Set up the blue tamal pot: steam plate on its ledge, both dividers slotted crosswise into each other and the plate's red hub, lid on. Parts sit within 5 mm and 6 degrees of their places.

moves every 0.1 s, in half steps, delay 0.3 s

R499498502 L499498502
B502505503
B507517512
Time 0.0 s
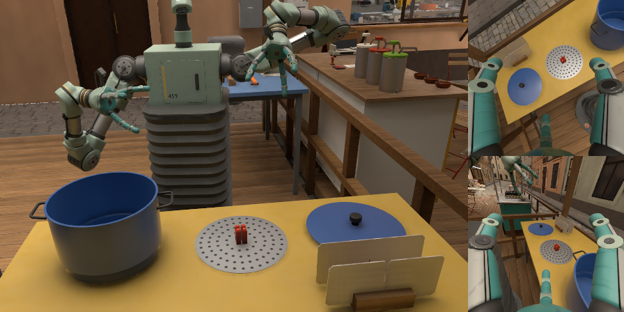C524 R422582531595507471471541413142t500418647i571541647m429541647e355642573 L531564528491573432401488500142t500582647i571459647m429459647e592535608

B513533523
B517545532
B518550535
B517546532
B513534524
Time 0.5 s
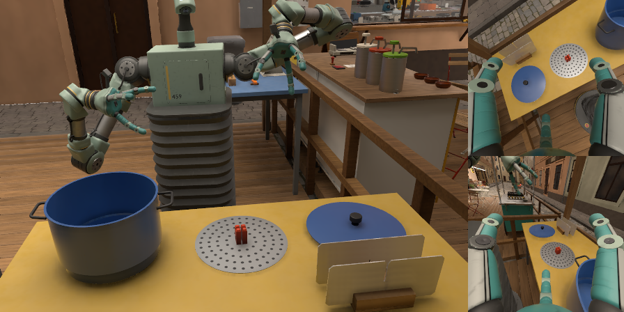C524 R431582527597506475475541412142t500418647i571541647m429541647e363642567 L540563528495573432401489496142t500582647i571459647m429459647e598534610

B506517512
hold
hold
hold
hold
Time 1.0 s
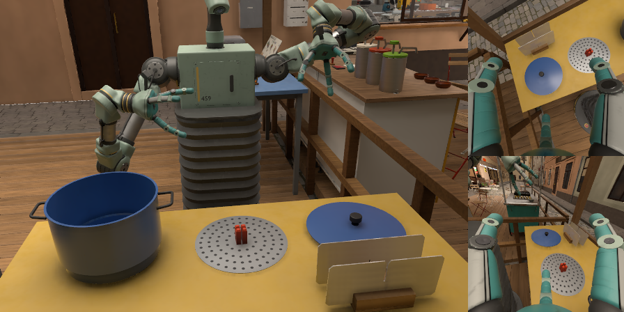C524 R460582519598508483481541411142t500418647i571541647m429541647e387642553 L569565528499573432402487488142t500582647i571459647m429459647e617534616

hold
hold
hold
hold
hold
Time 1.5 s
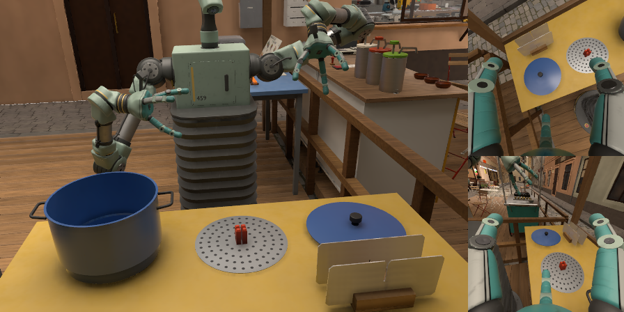C524 R457582519598507483482541411142t500418647i571541647m429541647e386642553 L566564529499573432402488488142t500582647i571459647m429459647e616535616

hold
hold
hold
hold
hold
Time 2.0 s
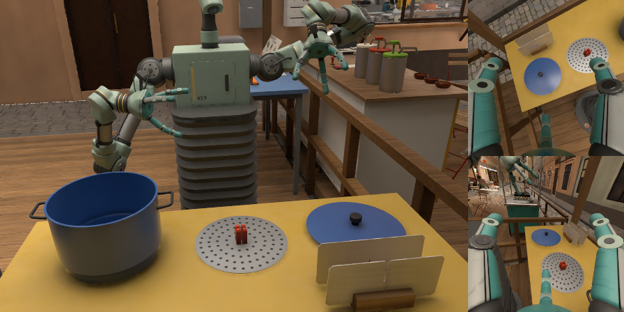C524 R457582520598507483482541411142t500418647i571541647m429541647e386642553 L566564529499573432402488488142t500582647i571459647m429459647e616534616

hold
hold
hold
hold
R497496503
R497496505
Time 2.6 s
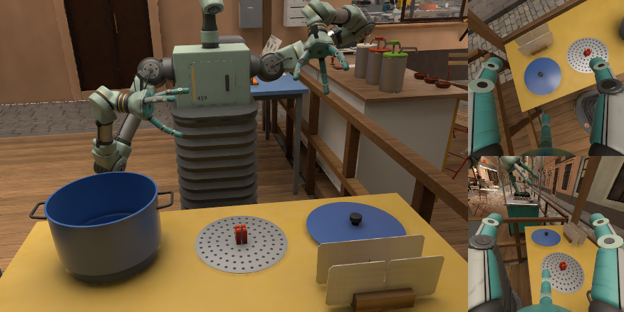C524 R458582519598507483482541411142t500418647i571541647m429541647e386642553 L566564529499573432402488488142t500582647i571459647m429459647e616535616

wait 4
R499490490500498508500t500508500i493496500m507496500
R502480477502496518500t500512500i490494500m510494500
R504472460504494530500t500511500i490494500m510494500
R507468447506492540500t500509499i491495499m509495499
R512472441507490544500t500506500i491495500m509495500
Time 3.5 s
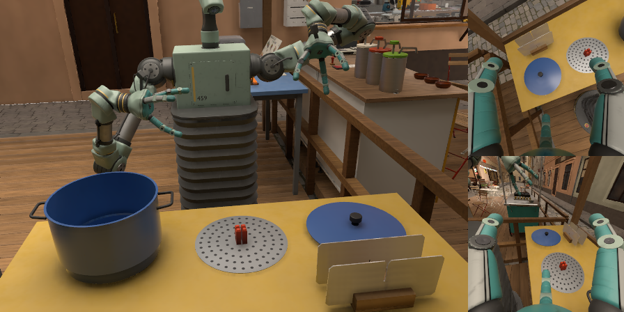C524 R457581520598507483482541411142t500420647i569540647m431540647e386642552 L566564529499573432402488488142t500582647i571459647m429459647e616535616

R515478438506488548500t500505500i491495500m509495500
R522490441506486548500t500505500i490494500m510494500
R525500442504486548500t500507500i490494500m510494500
R529512445504484547500t500508500i490494500m510494500e513396429
R532522447502484547500t500508500i490494500m510494500
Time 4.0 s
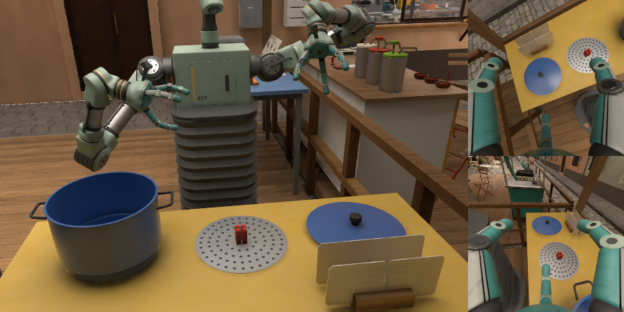C524 R459577510595531490478539411110t500435647i553531647m447531647e379622534 L566564529499573432402488488142t500582647i571459647m429459647e616534616

R536532447502482547500t500508500i490494500m510494500
R539542449499480546500t500508500i490494500m510494500
R543552452499480546500t500509500i495498500m505498500
R546560455497478544500t500511500i495497500m505497500
R549570457495478545500t500512500
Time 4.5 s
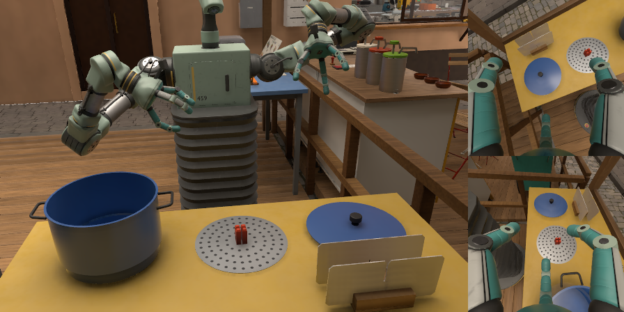C524 R465581500581559500476534409079t500446647i539522647m461522647e380601521 L566564529499573432402488488142t500582647i571459647m429459647e616535616

R551578458495476545500t500502500i495497499m505497499
R554586460493476545500t500509498i486492496m514492496
R557594463492476543500t500503499i497498499m503498499e585466462
R559602464490476542500t500511498i491495497m509495497e591478467
R561608466488474540500t500500501i507504502m493504502e601484468
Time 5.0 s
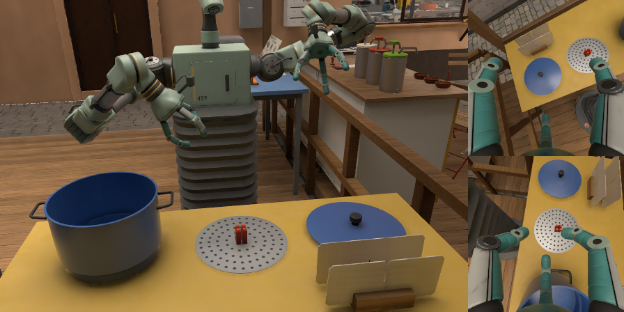C524 R472592491562578509480527406059t500460647i532518647m468518647e389589512 L566564529499573432402488488142t500582647i571459647m429459647e616535616

R564616467486474541500e605490473
R566622469484474541500e612496478
R567626471483474539500e616506485
R568628475482474535500e619514490
R566628477482474534500e617514497
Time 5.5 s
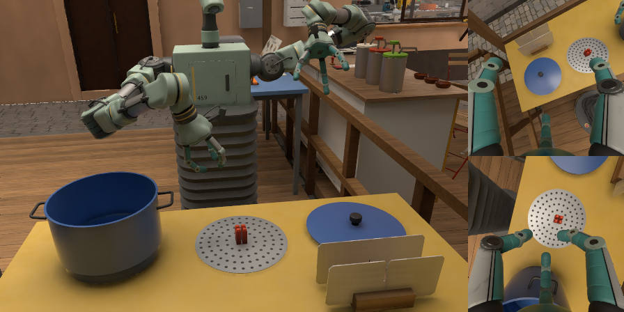C524 R484613483534593513491516402049t500466646i527516646m473516646e406584505 L566564529499573432402488488142t500582647i571459647m429459647e617535616

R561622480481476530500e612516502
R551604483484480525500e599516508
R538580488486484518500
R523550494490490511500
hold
